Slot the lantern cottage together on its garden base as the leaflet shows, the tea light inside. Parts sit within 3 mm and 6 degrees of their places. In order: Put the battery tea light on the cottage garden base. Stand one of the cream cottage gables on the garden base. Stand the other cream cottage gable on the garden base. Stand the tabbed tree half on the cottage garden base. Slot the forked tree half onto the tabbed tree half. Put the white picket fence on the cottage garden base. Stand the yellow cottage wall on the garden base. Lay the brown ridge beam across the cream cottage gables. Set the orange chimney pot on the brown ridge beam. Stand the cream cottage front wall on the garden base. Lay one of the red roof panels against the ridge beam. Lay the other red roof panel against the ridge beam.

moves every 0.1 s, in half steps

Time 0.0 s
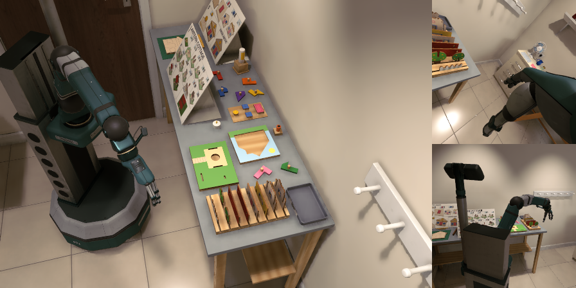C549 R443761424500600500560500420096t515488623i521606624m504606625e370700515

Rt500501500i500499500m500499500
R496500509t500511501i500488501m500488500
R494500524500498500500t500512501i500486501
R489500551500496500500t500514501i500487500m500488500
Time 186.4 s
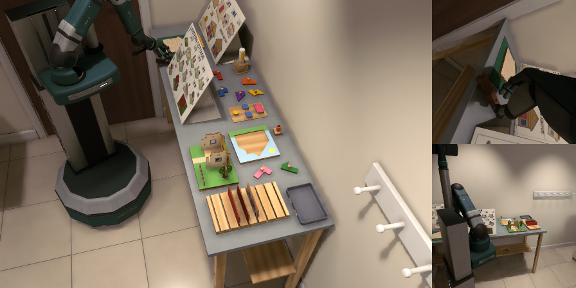C549 R434813670553584492515500599025t515527624i521567625m505567625e383685622

R500526500
R500522500
R500514500
hold
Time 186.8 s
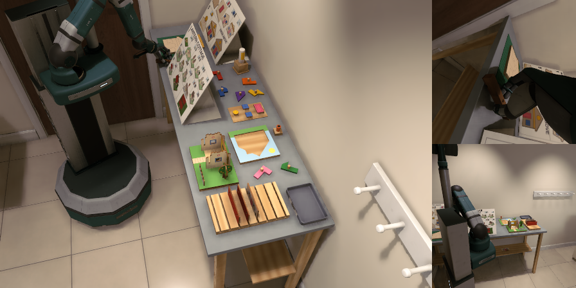C549 R435818670553584492515500599025t515527624i521567625m505567625e385688624

hold
hold
Rt500504500i500496500m500495500
hold
Ri500495500m500495500
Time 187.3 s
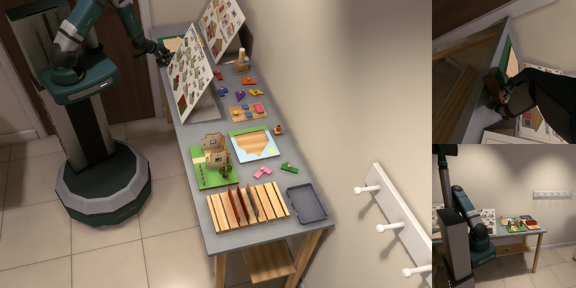C549 R434818670554584493515499599019t515530624i521565626m505562625e385688624

Rt500503501i501495500m500495500
Ri501494500m500495500
Rt500504500i500494500m500495500
Rt500501500i500492500m500499500
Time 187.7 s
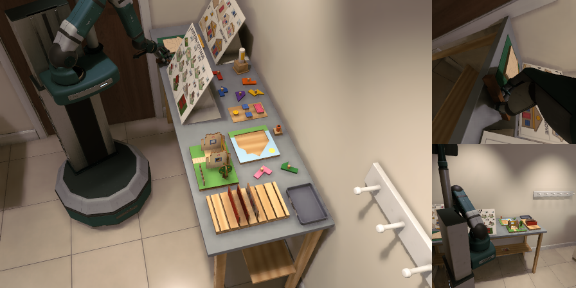C549 R434817670554584493515499599013t515532625i521561626m505558626e385688624

Ri500492499
Ri500491499
Rt500507498i500494498m500497498
Rt501515495i500491496m500494497
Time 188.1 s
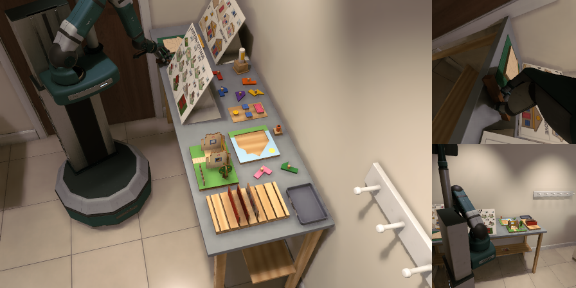C549 R434817670554584493515499599010t515532625i521557627m505558625e385688624

Rt502521493i499487494m500493497
R500498497t502521492i499485494m500493497
R500486497t502520493
R501470498t501517494i500487495m500494498
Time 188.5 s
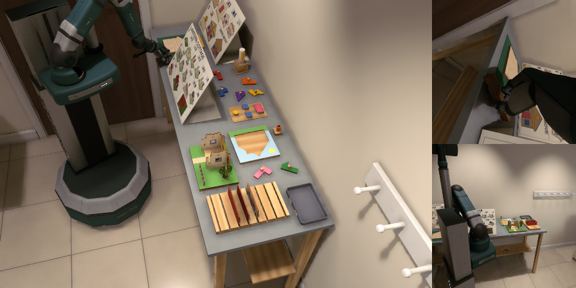C549 R434816670553584492515500599008t515533624i520557626m504557625e384687623

R498460499t501514496i500489496m500495498
R493446499
R490428499500498500500
R487412499t501515495
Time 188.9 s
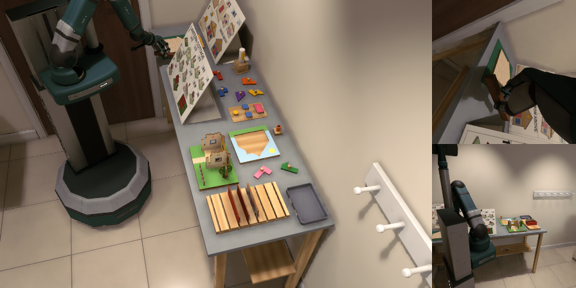C549 R433803670553584493514500599009t515533624i521557626m504557625e379679618

R483402498500498500500t501516495
R483400498500498500500
R486404498500498500500t502518494i499488495m500494497
R489414498500498500500t502520493i499487495m500493497
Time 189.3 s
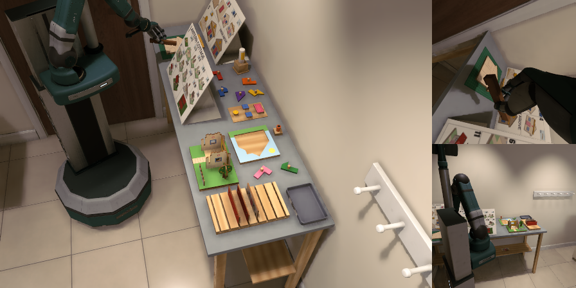C549 R430783670554584494513499599008t515533624i521557626m504557625e367667607

R489430498t502521492i499486494
R493450499499498502500t502518494i499488496m501494498
R494468500t501515495i500490496m501495498
R497482500
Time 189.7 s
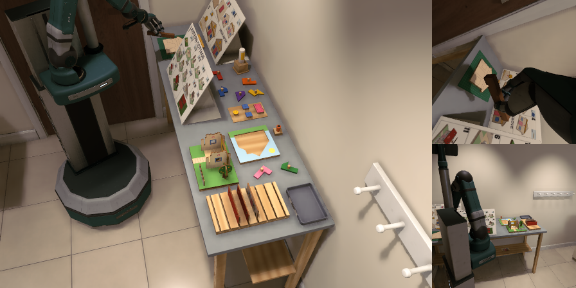C549 R428773670554584494512500599009t515533624i521557626m504557626e360663600

R498494499500500500500
hold
hold
hold
Rt502515496
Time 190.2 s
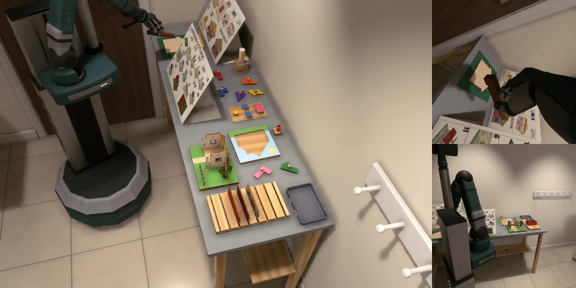C549 R428773670554584494512500599009t515533624i522556626m504557626e359662599

hold
hold
Rt502515495
hold
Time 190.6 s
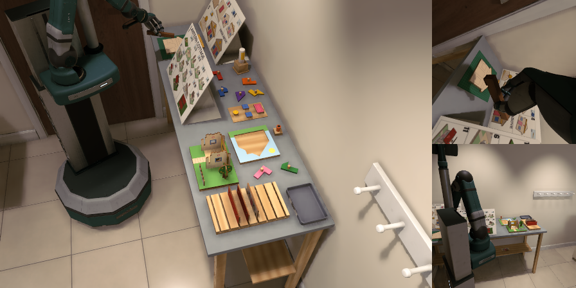C549 R428773670554584494512500599009t516533625i522556626m504557625e359662599

Rt501516495
hold
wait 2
R505494488501502498500
R511486472501506498500
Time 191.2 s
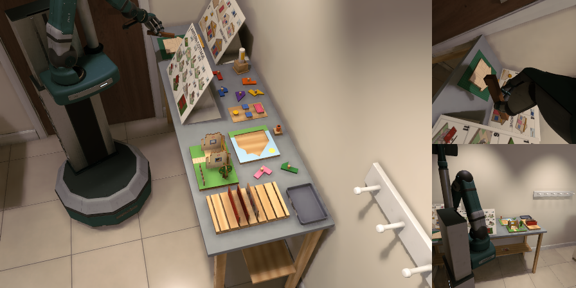C549 R429772668554584494513499599009t515533625i522556626m504557625e359662599

R520474451501510498500
R525468432501516498500
R531466416501520498500
R535466406501522498500
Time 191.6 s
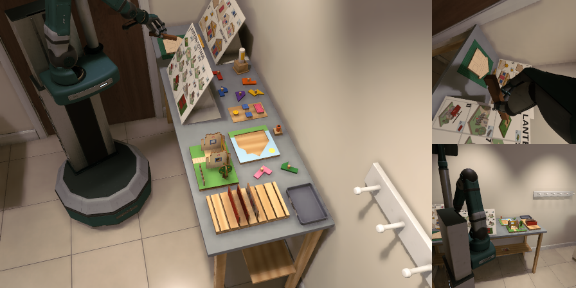C549 R434766654554584489524498597009t515533625i522556626m504557625e355659591

R537472397500524497500
R536482393500524497500
R535488390500526497500
R534494392498526499500
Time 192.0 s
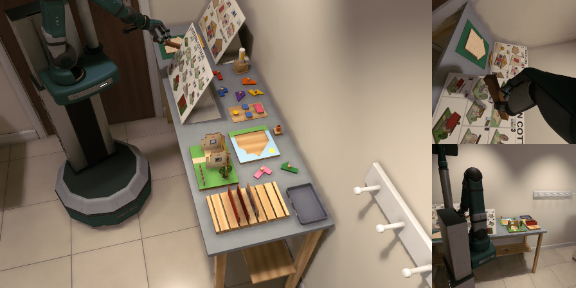C549 R440762633552583480540496591009t515533625i522556626m504557625e349658583

R534498389498528499500
R534498389498528499500
R535498387498528499500
R535498387500530497500
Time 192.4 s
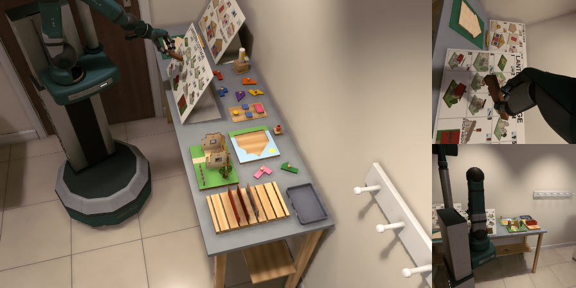C549 R447762611548583471557496582009t515533625i522556626m504557625e347657580

R535498387500530497500
R535500387498528499500
R537504389498528499500
R537510389498528499500
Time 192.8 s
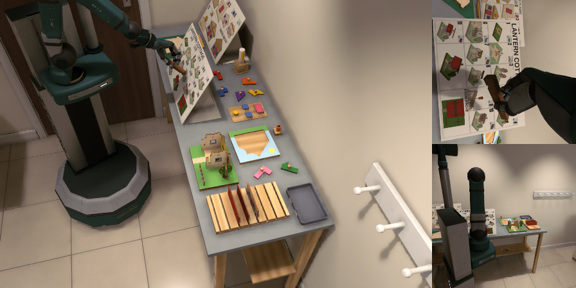C549 R453762589542582462572495569009t515533625i522556626m504557625e349657578

R540514388500528497500
R541516390497526497500
R541518390497524497500
R540520391498524499500
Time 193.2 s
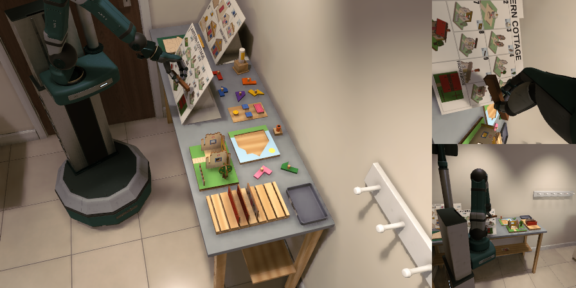C549 R461766568535582455583495555009t515533625i522556626m504557625e358659576

R541520392500524497500
R543518391500522497500
R546520394498520499500
R550522398498518499500
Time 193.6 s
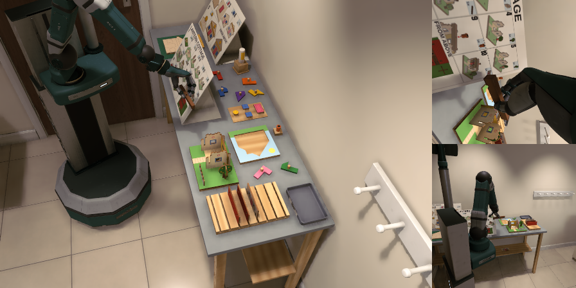C549 R470770547528582450591494541009t515533625i522556626m504557625e369662571

R555522402498516499500
R558522404498516499500
R563524407498514499500
R566526409498512499500
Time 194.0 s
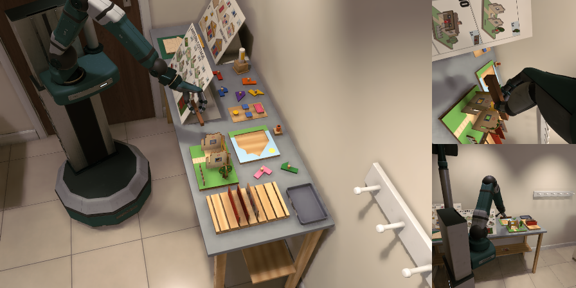C549 R482775528523582447595494531009t515533625i522556626m504557625e381669564

R567526412498512499500
R564524412498510499500
R560524420498510499500
R556526427498508499500
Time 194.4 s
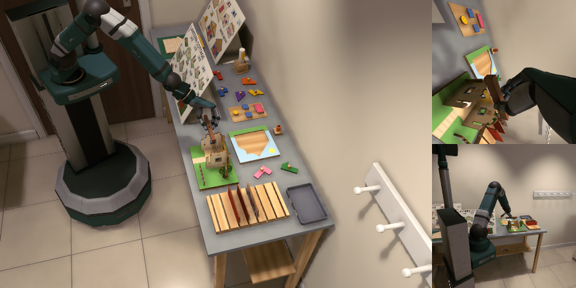C549 R495780511519581445597494524009t515533625i522556626m504557625e393679555

R545532443498506499500
R529536461498504499500
R514532481
R505522494
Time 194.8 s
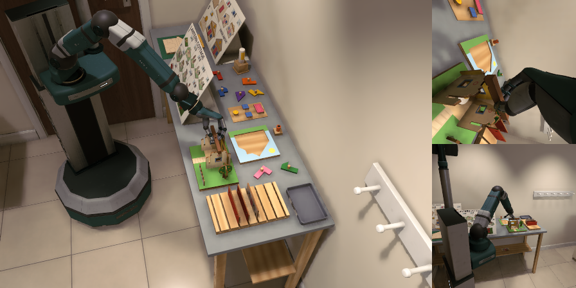C549 R500786504518581444597494522009t515533625i522556626m504557625e399688551

R500512500
hold
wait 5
R500500500
R500502500501502498500
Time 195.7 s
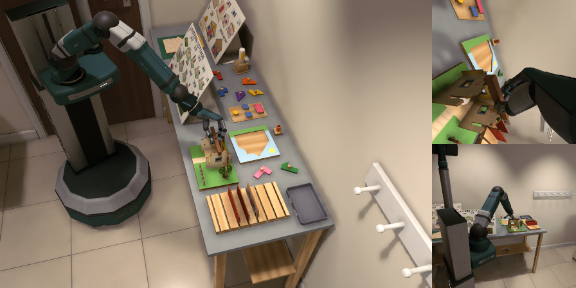C549 R500787504518581444597494522009t515533625i522556626m504557625e400689550

R499504502
R499506502
R500506500
R500508500
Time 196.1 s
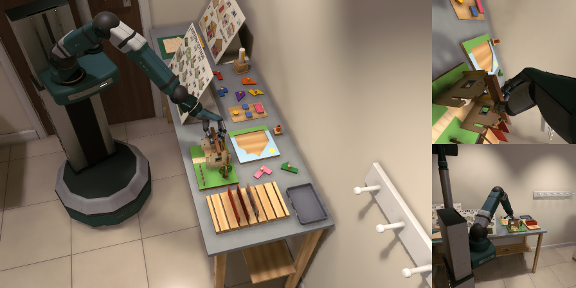C549 R500789504518581445597493522009t515533625i522556626m504557625e401689550

R500510500
R499510502
R500508500
hold
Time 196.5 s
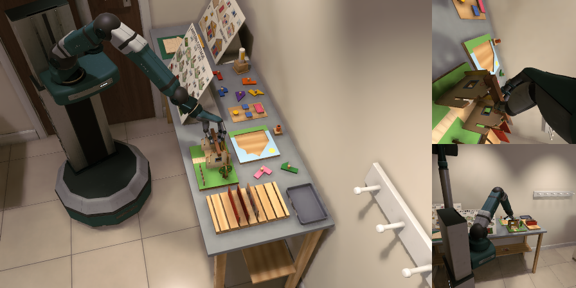C549 R500790504518581445597493522009t515533625i522556626m504557625e401690550

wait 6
Rt501508498i499495498m500497499
Rt501500500i500499500m500499500
Rt500498500i500502500m500502500
Rt500496500i500504500m500504500
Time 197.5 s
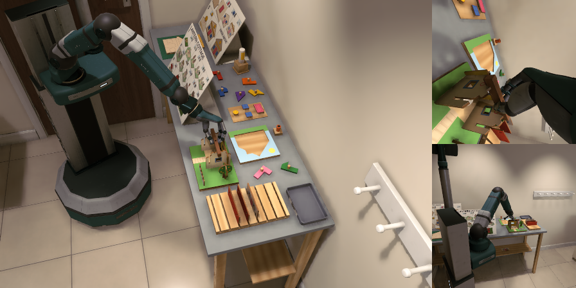C549 R500790504518581445597493522013t515531625i522558626m504559626e401690550

Rt500492499i500511499m500510499
Rt500494500
Rt500498500i500506500m500505500
R500500500
Ri499500500
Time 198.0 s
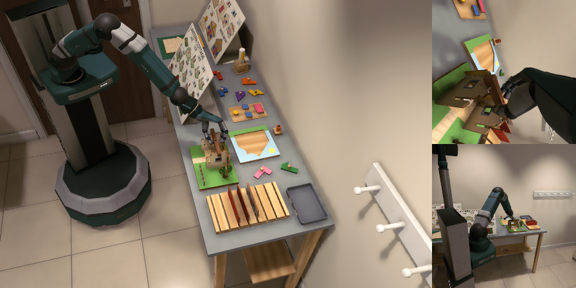C549 R500791504518581445597493522027t515526625i522568625m504568625e401690550

hold
R500492500
R502478501
R506468511503500500500
R513462528506500500500
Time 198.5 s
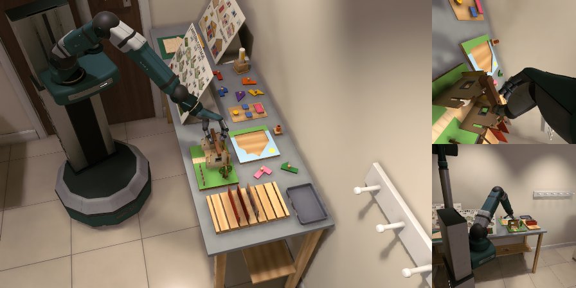C549 R501787505518582445597493522027t515526625i521568625m504568625e400689551

R526468547508498499500
R535484566513498501500
R537498570514498502500
R532504563513498501500
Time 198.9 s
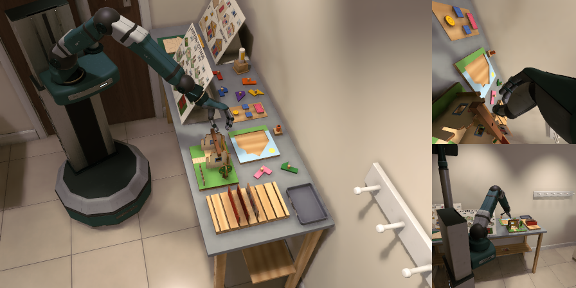C549 R507783517519586452597491522027t515526625i521568625m504568625e401688555

R526504547510500501500
R518504531
R510504519503500500500
hold
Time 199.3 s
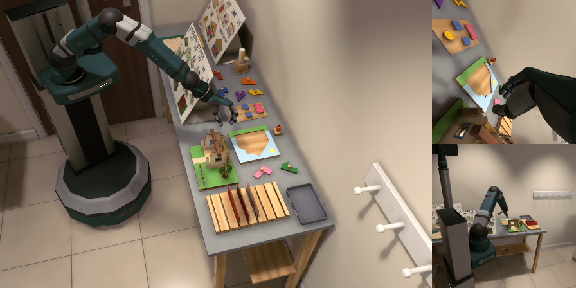C549 R511784524518588457597491522027t515526625i521568625m504568625e403689558

R500500503
hold
hold
B503500500
B511500499
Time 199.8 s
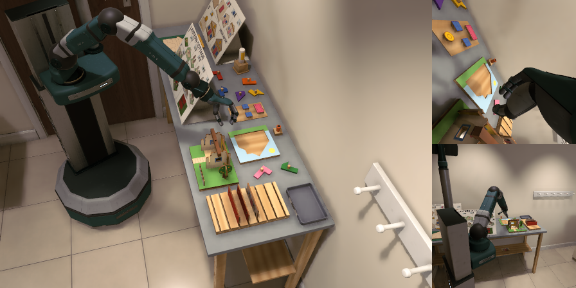C549 R511784524519588457597490522027t515526625i521568625m504568625e404689557

B523500498
B536500498
B547500499
B555500498
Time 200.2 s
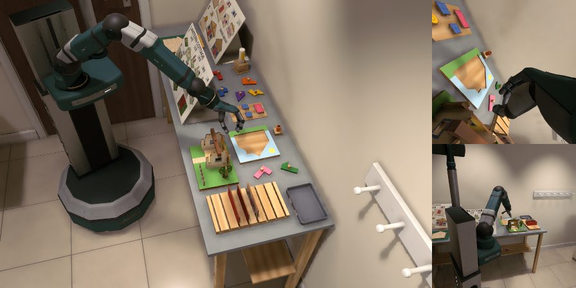C549 R518784511518588456597490521027t515526625i521568625m504568625e411689546

B562500497
B566500495
B568500495
B567500494
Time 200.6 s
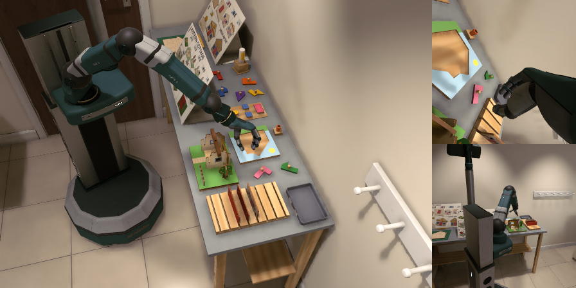C549 R533784487517588456598490520027t515526625i521568625m504568625e427689523

B565500494
B559500494
B550500495
B540500496
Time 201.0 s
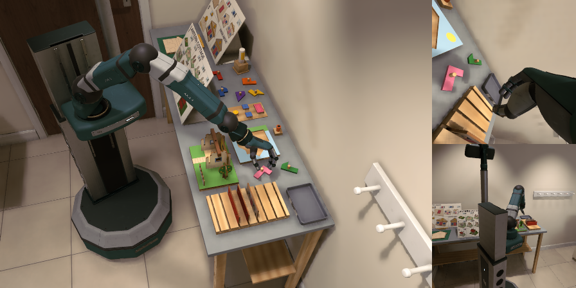C549 R547785464517588456598490518027t515526625i521568625m504568625e441689502

B529500497
B517500498
hold
hold
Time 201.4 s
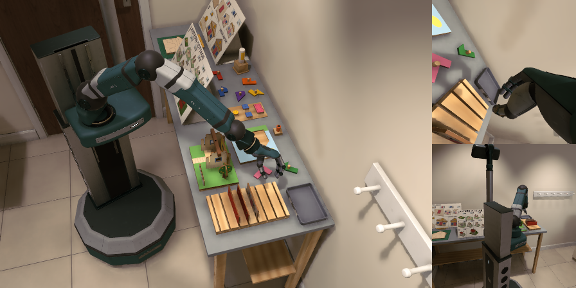C549 R551785457517588456598490518027t515526625i521568625m504568625e445689495

hold
hold
hold
hold
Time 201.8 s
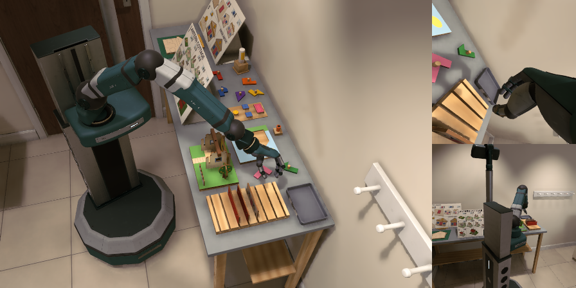C549 R551784457517588456598490518027t515526625i521568625m504568625e445689495

hold
hold
R503504515503500500500t500498500i500502500m500502500
R508506532507500501500
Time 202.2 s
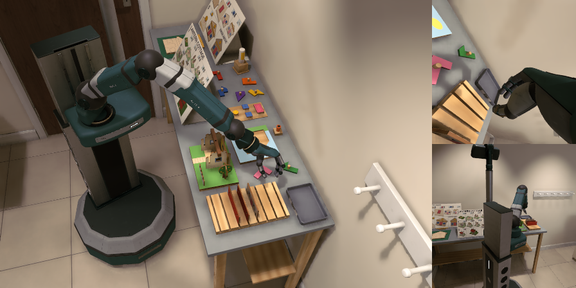C549 R551785459517589457598490517028t515525625i521569625m504569625e445689496

R513512557512500502500
R520516577513498503500
R525520594516498503500
R527522601517498504500
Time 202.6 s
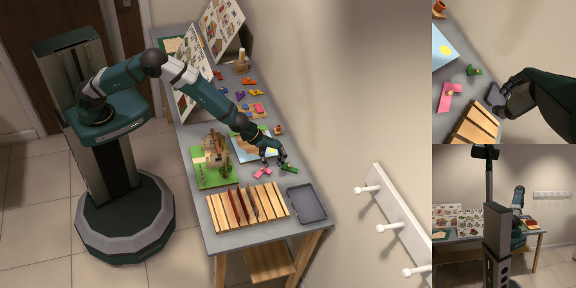C549 R555788475515593466598490517030t515524625i521570625m504569625e448691500

R526522605517500504500
R526524605517500504500
R526522605517500504500
R526524608516500505500
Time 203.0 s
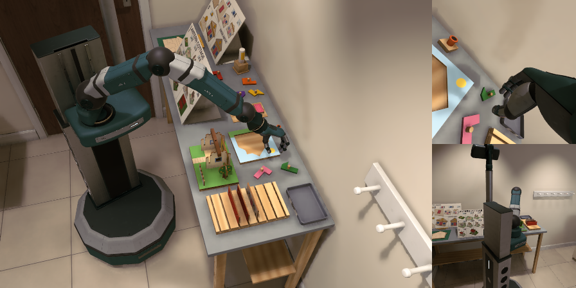C549 R561794497512597478598492516030t515524625i521570625m504569625e453695508

R526522608516500505500
R526524608518502507500
R527524607517502508500
R527524607515502507500
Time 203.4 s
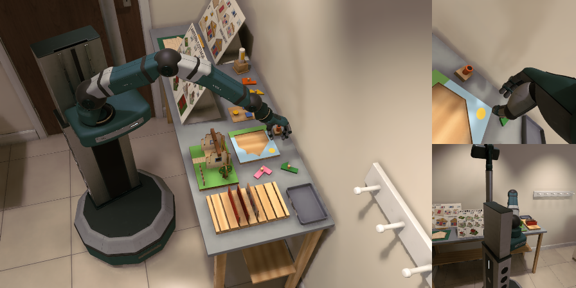C549 R566799519506599489599495514030t515524625i521570625m504569625e457703516

R526522605513502506500
R524520598513502506500
R519518585511502506500
R517516568509502505500
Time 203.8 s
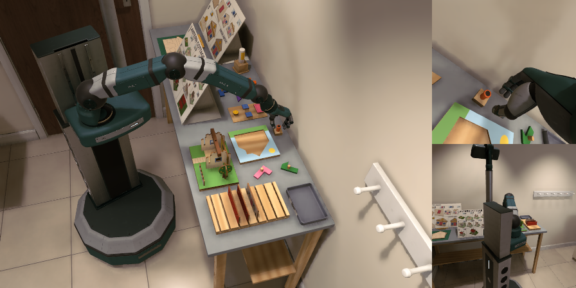C549 R571803538501600498599499513030t515524625i521570625m504569625e461713524

R511510547506502502500
R506506531503500503500
R502502514502500501500
hold
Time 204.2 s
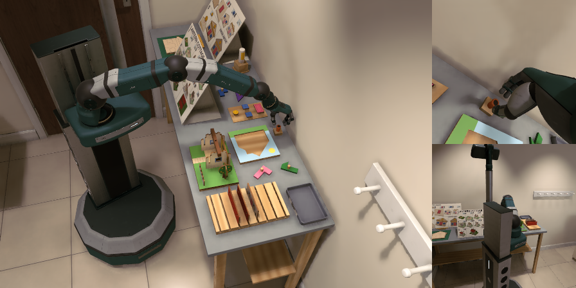C549 R572804544500600500599500512030t515524625i521570625m504569625e463718527

Rm500501500
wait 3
Rm500502500
hold
hold
R502510501
R502524501
R502538501
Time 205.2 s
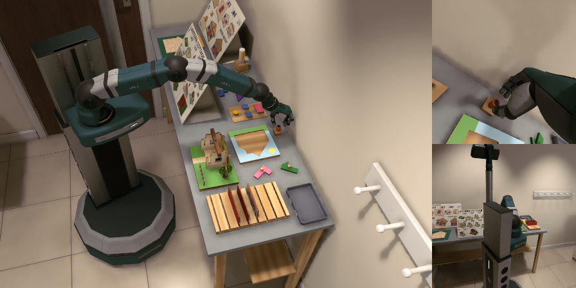C549 R572806544500600500599500512030t515524625i521570625m504569625e463719527

R502542501
R500532503m500503500
R500522503
R502512501
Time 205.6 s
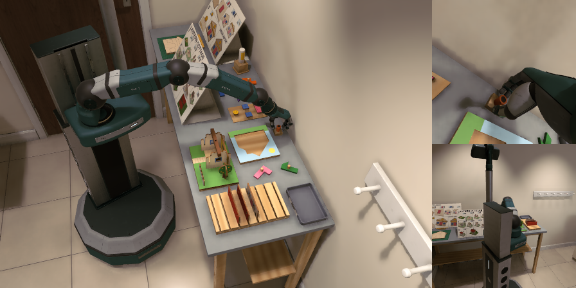C549 R572812544501600500599499512030t515524625i521570625m504569625e464722527

R502506501
hold
Rm499504501
Rt500506500i500496500m500498501
Rm500496500
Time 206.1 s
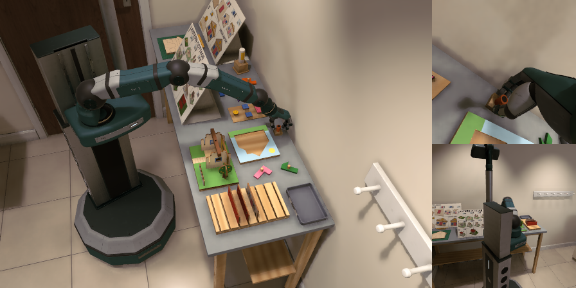C549 R572813544501600500599499512026t515527625i521568625m504568626e464723527

Rt500506500i500496500m500495500
Rt500505500i500496500m500495500
Rt500505500i500496500m500495500
Rt500505500i500496500m500495500
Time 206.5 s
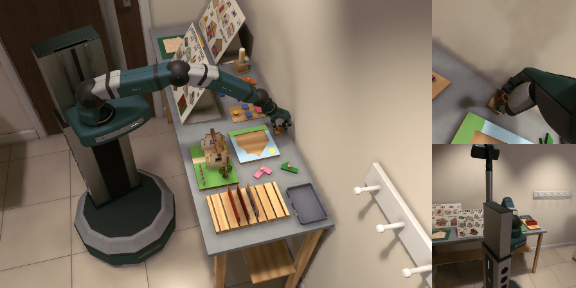C549 R572813544500600500599500512014t515533625i521563625m504562625e464723527

Rt500505500i500496500m500495500
Rt500501500i500496500m500499500
Ri500495500
Rt500506498i500499499m500497499
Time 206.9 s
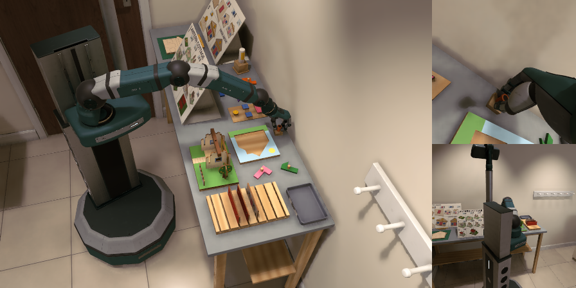C549 R572813544500600500599500512011t515533625i521559626m504560626e464723527

Rt501511497i500498499m500496499
hold
Rt500508498i500497499
Rt500506498m501495498
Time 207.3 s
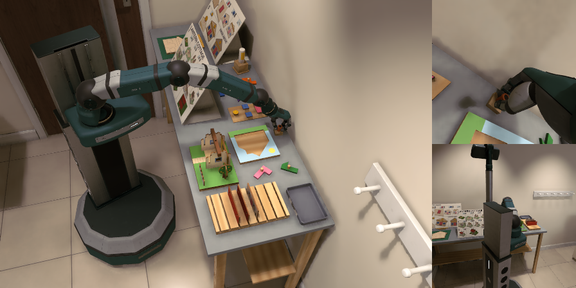C549 R572813544500600500599500512009t516536625i521560625m504560626e464723527

R500498500
R500486500
R500472500
R498460499
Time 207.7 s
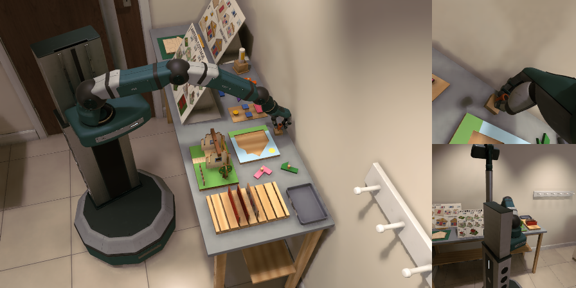C549 R572810544500600500599500512009t516535625i521560625m504560626e464722527

R493452497
R470442489
R445434482500502500500t500508498
R429428474i499496499
